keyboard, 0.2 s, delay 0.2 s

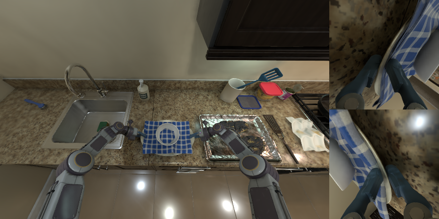R 186 710 259, -74 68 1, 68 74 -1, 5. L -144 711 264, 73 68 -1, 68 -73 0, 8. Base. Camera 737, 0 83 56, 100 0 0

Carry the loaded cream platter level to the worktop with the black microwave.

R> r28 s13 x5 L> r29 s14 x8
